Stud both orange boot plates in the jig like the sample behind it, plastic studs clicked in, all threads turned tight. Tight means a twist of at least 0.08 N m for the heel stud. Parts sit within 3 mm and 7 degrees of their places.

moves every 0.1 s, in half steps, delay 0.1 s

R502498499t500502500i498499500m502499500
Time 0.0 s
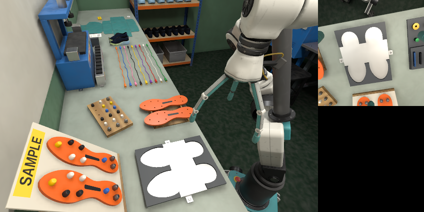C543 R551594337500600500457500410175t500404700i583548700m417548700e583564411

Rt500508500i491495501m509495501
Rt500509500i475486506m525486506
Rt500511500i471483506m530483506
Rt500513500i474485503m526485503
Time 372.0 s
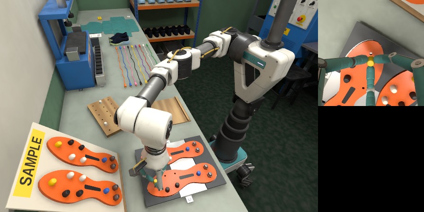C543 R501658320500600500474500597011t500488699i510506699m489505699e525591406

Ri492495497m510495496
hold
hold
hold
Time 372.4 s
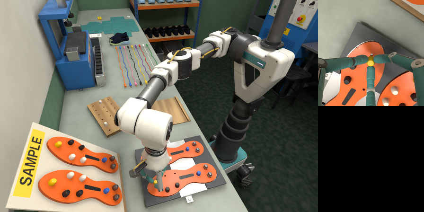C543 R501658319500600499474501597011t500488699i510506699m490506699e526591406

hold
R502498503
hold
hold
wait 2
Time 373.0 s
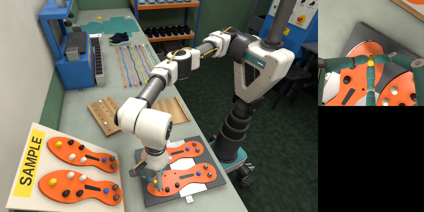C543 R501658320500600499474501597011t500488699i510506699m490506699e525591407

R503502501
R503506501
R503510501
R503510501
R503512501
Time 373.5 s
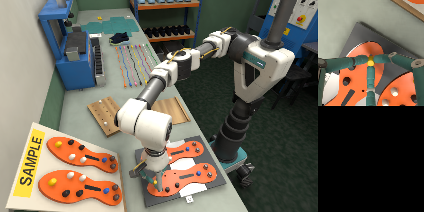C543 R501659320500600499474501597011t500488699i510506699m490506699e525592407

R503512501
R503512501
R503512501
R503512501
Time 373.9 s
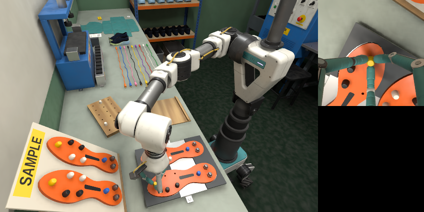C543 R501662320500600499474501597011t500488699i510506699m490506699e525593407

R503512501
R503512501
R503512501
R503510501
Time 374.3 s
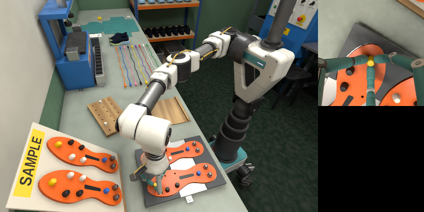C543 R501664320500600499474501597011t500488699i510506699m490506699e525594406

hold
hold
R503498501
hold
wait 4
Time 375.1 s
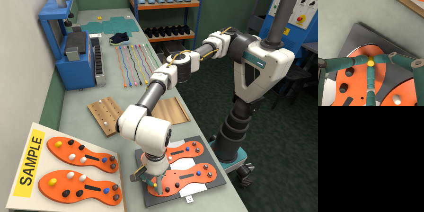C543 R501665320500600499474501597011t500488699i510506699m490506699e525595406

R503500501t500511496i486493495m514491494
R503502501t500524490i470484486m529482485
R504506502t500537481i455474472m545473471
R504508502t500539480i452472468m549472467
R504514502t500537481m549472467
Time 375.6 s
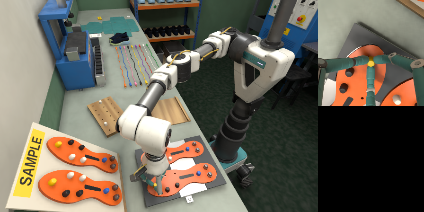C543 R501665320500600499474501597008t500490697i509506699m490505699e525595407

R503520501i452471467
R503526501
R504530502i453472469
R504532502i452471468
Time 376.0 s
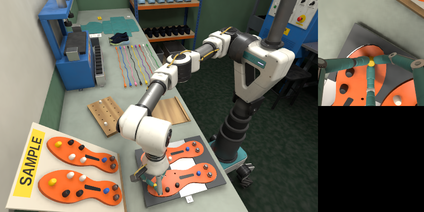C543 R501665319500600499474501597007t500491697i509506698m491505698e525595406

R503536501
hold
R503532501
R501522502
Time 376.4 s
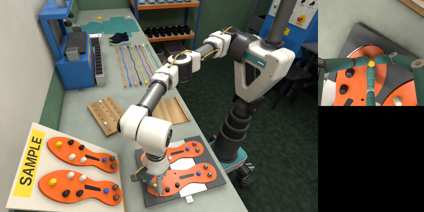C543 R501666319500600498474501597008t500491696i510506698m491505698e526595406

R504510502
R504504502
R504498502
hold
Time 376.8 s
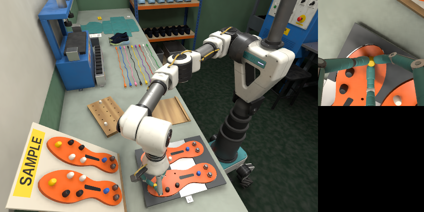C543 R501665320500600499474501597007t500491696i509506698m491504698e526595406

hold
hold
R503498501
hold
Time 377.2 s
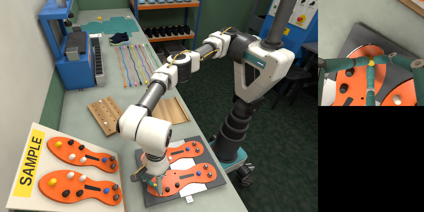C543 R501665320500600499474501597007t500491696i509506698m491504698e525595406

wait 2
Rt500522491i469482484m531483484
Rt500504499i494497498m506497498
Rt500499500i501500500m499500500
Rt500499500i501500500m499500500
Rt500499499i501500499m499500499
Rt500499499i501501499m499501499
Rt500497500i502501500m498501500
Rm498501500
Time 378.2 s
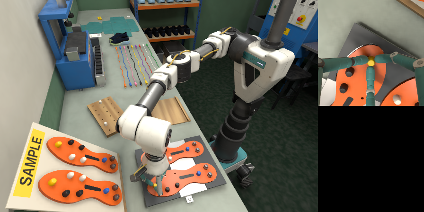C543 R501665320500600499474501597013t500488696i512508698m488506698e525595406

Rt500498501i503502501m497502501
Rt500497502i504502501m496503501
R503496501t500496502
R503490501
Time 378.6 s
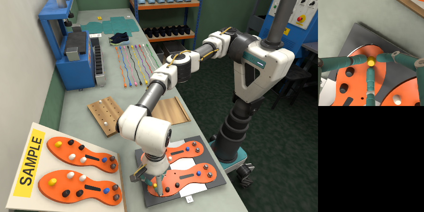C543 R501665320500600499474501597021t500484697i515509699m485508699e525595406

R502478503t500498501i501500500m499501501
R498462511t500498501
R490452528m499501500
R474454558
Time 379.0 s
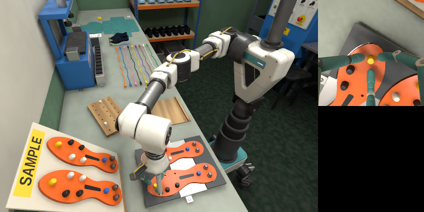C543 R501662320500600499474501597027t500480699i517510700m483510700e525593407

R460466592
R445478619
R436488639502500499500
R432494646
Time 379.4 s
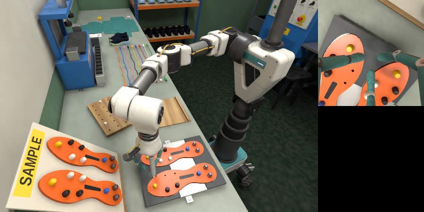C543 R494656333500600499474501597027t500480699i517510700m482510699e514591421

R430496648
R426498645
R421498641
R411498634
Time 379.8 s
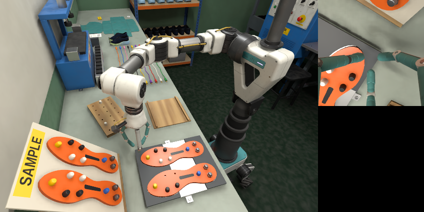C543 R481655359500600499474501597027t500480699i517510700m482510699e502592446

R402498623
R388498610
R382500598
R384500585
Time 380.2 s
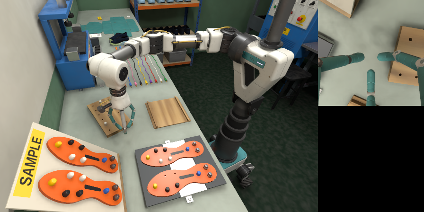C543 R464655381500600499474501597027t500480699i517510700m482510699e499592463

R395502570
R414506555
R437510539
R462516523
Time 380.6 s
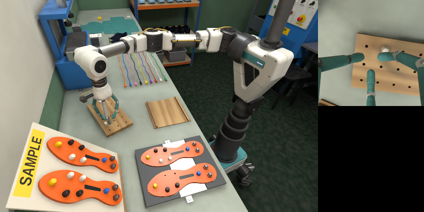C543 R445656394501600500474501597028t500480699i517510700m482510699e499592465

R483516511
R497512502
hold
hold
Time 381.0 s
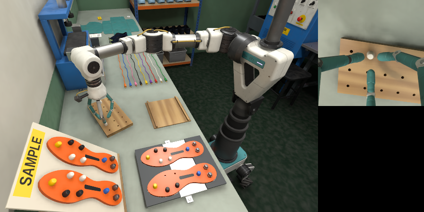C543 R440659397501600500474500597028t500480699i517510700m482510699e499593465

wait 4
R505496497
hold
hold
hold
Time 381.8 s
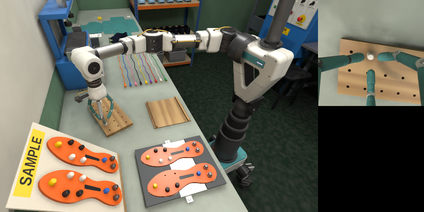C543 R440659397500600500474500597028t500480699i517510700m482510699e499593464

hold
R503508501
R503520501
R503530501
R504530499
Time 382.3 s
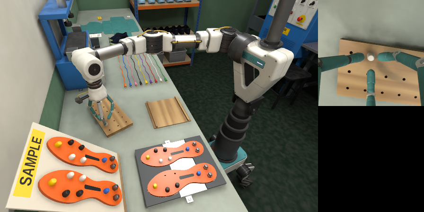C543 R440661397500600500474500597028t500480699i517510700m482510699e499593464

R504524499
R504516499
R503508501
hold
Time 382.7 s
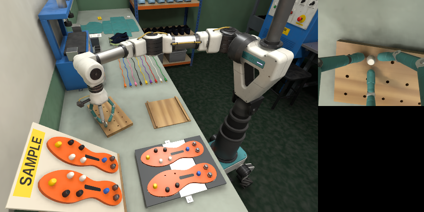C543 R440666397500600500474500597028t500480699i517510700m482510699e499596465

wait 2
Rt500505500i495497500m504498500
hold
Rt500505500i495497500m504498500
Rt500505500i495497500m504498500
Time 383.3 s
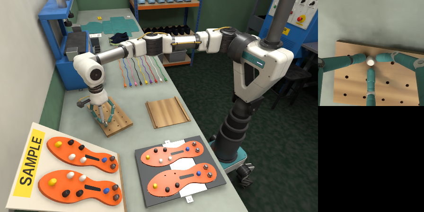C543 R440666397500600500474500597020t500484699i513508700m485509699e499596465

Rt500505500i495497500m504498500
Rt500499500i499500500m504498500
Rt500499500i500500499m504497500
Rt500506498i493496497m504497498
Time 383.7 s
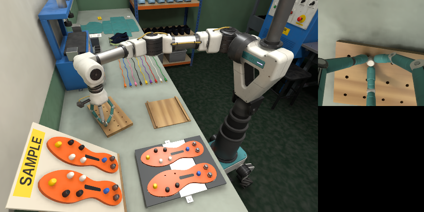C543 R440666397500600500474500597013t500487700i511507700m489507700e499596465

Rt500509498i490494497m506496497
hold
Ri492494497m507496497
hold
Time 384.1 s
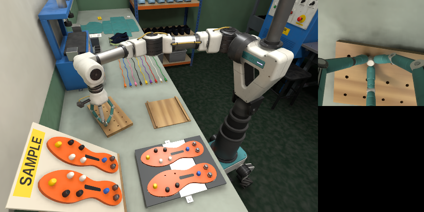C543 R440666397500600500474500597011t500488700i510507700m490506699e499596465

R503496498
R503488498
R505474497
R508456497
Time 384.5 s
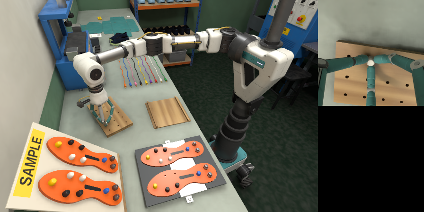C543 R440666397500600500474500597011t500488700i510506700m490506699e499596465

R526446488
R552446470
R585456448
R615472431
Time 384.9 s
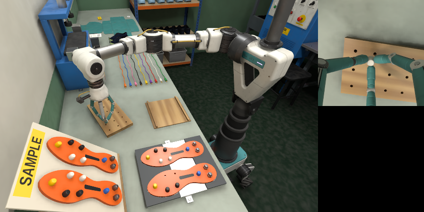C543 R443658395500600500474500597011t500488700i510506700m490506699e499592465

R629486416
R634494408
R631496401
R625498392
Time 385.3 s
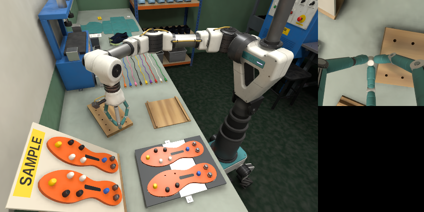C543 R463655382500600500474500597011t500488700i510506700m490506699e499592463

R620498384m506497498
R614498379
R608498377
R604498375
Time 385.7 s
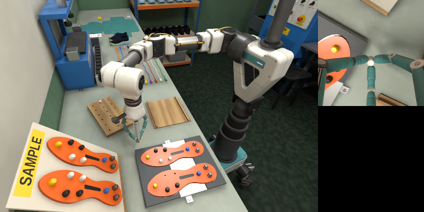C543 R484655363500600500474500597011t500488700i510506700m490506699e501592449

R599498379
R592500389
R578502405
R564504423
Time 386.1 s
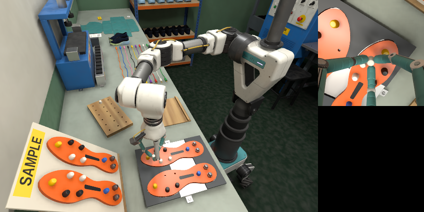C543 R501655342500600500474500597011t500488700i510506700m490506699e509592430

R547508445
R528514467
R514514486
R507510496
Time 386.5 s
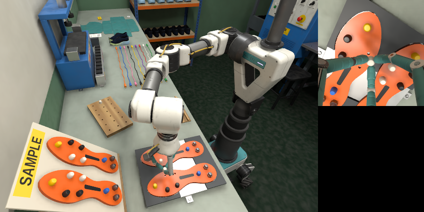C543 R510657331500600500474500597011t500488700i510506700m490506699e515592419

hold
hold
hold
hold
hold
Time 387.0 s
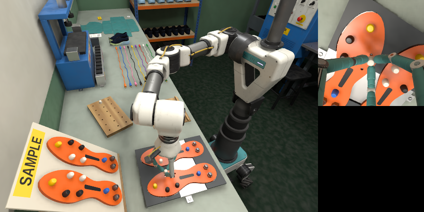C543 R511658330500600500474500597011t500488700i510506700m490506699e515593419

Rt500507497i491494496
R502498499
hold
hold
hold
